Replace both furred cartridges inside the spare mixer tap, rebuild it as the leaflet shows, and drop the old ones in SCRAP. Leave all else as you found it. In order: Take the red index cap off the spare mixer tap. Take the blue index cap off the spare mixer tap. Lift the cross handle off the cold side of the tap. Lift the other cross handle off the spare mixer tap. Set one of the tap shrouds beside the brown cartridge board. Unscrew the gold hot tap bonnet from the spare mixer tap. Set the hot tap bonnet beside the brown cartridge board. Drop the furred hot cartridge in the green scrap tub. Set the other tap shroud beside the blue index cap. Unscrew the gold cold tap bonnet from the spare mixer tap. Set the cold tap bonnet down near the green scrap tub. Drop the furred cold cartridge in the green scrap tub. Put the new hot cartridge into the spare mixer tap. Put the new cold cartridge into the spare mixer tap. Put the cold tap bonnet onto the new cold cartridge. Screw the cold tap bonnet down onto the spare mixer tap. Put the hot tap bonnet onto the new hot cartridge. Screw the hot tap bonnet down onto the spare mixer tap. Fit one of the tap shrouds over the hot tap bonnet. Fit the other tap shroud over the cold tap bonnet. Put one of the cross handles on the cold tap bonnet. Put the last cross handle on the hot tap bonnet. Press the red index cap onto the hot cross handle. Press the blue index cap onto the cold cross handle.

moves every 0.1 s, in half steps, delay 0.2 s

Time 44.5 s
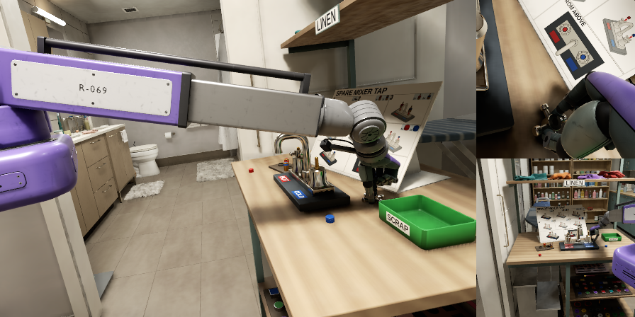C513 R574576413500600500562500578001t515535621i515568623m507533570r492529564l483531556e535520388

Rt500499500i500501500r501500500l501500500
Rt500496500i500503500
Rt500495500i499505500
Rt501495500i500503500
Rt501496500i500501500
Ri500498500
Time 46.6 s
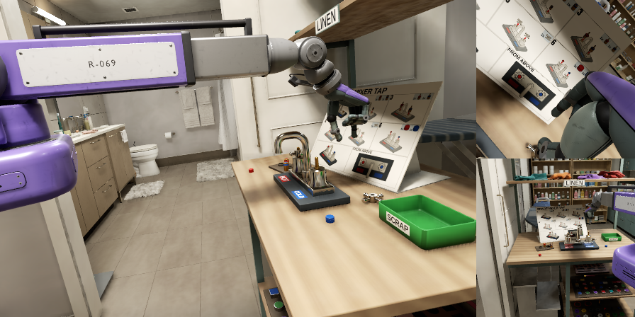C513 R563536430500600499596500529015t515523621i516571623m506536586r492531578l482532569e513485412

R455462571502542500500
R455470571500542500500
R455480571500542500500
R457492566500542500500
R458502562500540500500
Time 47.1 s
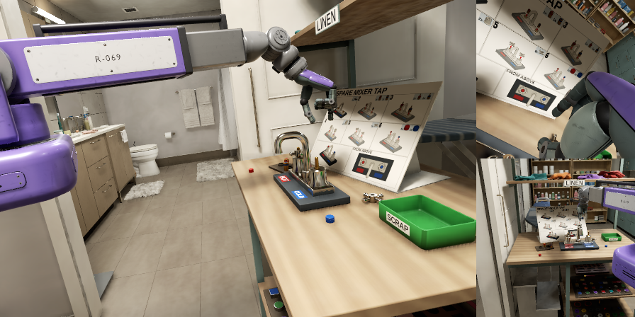C513 R552527448501600500600499494016t515523621i515572623m506536586r492531578l482532570e501478435

R461512558500540502500
R467524551502542502500
R472536544502542500500
R477548535500542500500
R481554527500540500500
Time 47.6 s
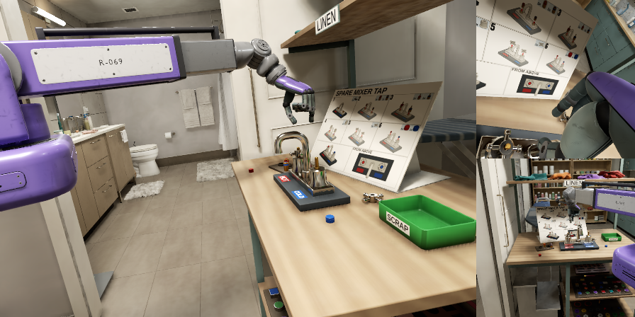C513 R544531462500600500591500460016t515523621i515572623m506536586r492531578l482532570e496481455

R488554516500534502500
R493546507500526502500
R498528500500514500500
R500510498500506500500
hold
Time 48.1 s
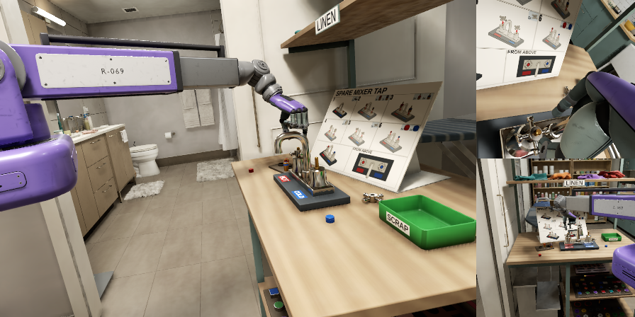C513 R541543466500600500578500438016t515523621i515572623m506536586r492531578l482532570e497491465

hold
hold
hold
R499496496
hold
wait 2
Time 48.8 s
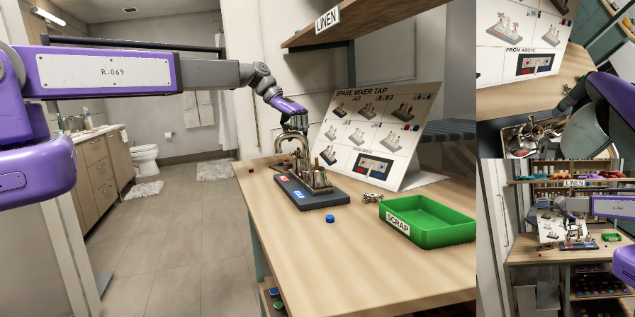C513 R541543466500600500578500437016t515523621i515572623m506536586r492531578l482532570e497491465

R499516496
R500534498t500501501i500499500
R500544498t500501500
R498540498t501506499i501494499m500499499r500499498l501500499
R498534498t500502500i500498500m500500501r499500500l500500501
R500524498t500503500i500497500
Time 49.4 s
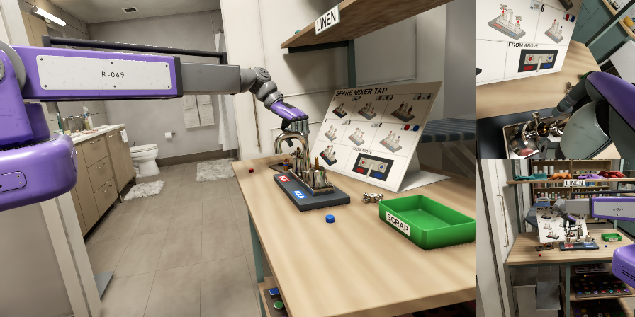C513 R541550466500600500578500437015t515524622i515571623m506536586r492531578l482532570e497498465

R500512498t500502501m500501501
Rt500503500i500497500
Rt499504500i500497500r500500499
Rt499504500i500496500
Rt500504500i501496499
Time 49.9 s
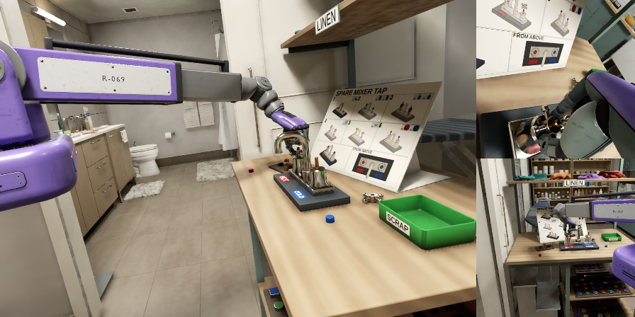C513 R541554466500600500578500437008t516528622i515567623m506536587r491531579l481532571e497501465

Rt501500500i500499500
Rt501505498i501494499m500499498r500500498l501500499
Rt501511496i501488498m500498496r501499496l502499497
Rt501515495i502484497m500498496l502499496
R500492498m500498496r500499496l502499496
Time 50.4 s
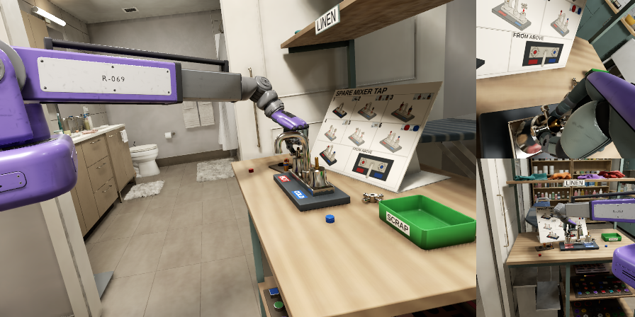C513 R541554466500600500578500437004t515531622i515565623m506536586r491531578l482532570e497501465

R500480498t501516495i502485496m500498496r500499496l502499496
R500462498500496500500t502512497i502491498m500498496r500499496l501499496
R498448498500492500500i501491498m500499496r500499496l501499496
R496446499500482500500m501499496r500499496l501500497
R492454503500472500500t502511496i501488497m501499496r500499496l501500497
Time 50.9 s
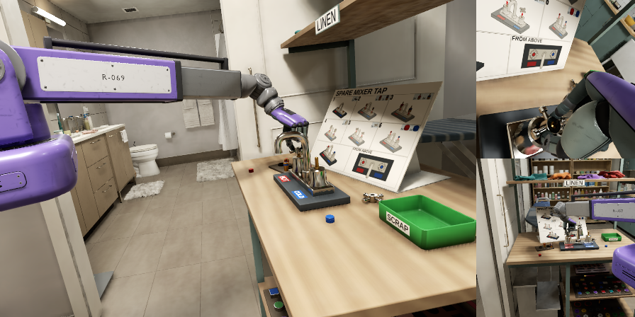C513 R541550466500600500579500439001t514532622i516563622m506533580r492530572l483530563e497496464

R487466508500464500500t502513496i502486497m500499496r500499496
R482478515502460500500t502514495i502485497m500499496r500499496l500500498
R478490519502460500500t502515494i502485496m500500496r500499496l500501499
R475500522502460500500t503516494r500500496l500501499
R469508524500460500500m500500497l500501499
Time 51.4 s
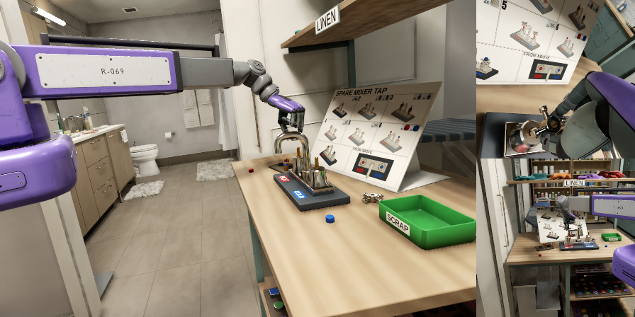C513 R538541468500600500592500461001t515531622i516563622m507532574r492528568l484530559e491490460

R466516529500460500500m500501498
R464524531500460500500
R462530531502460500500r500501497
R460534534502460500500
R458538534502460500500
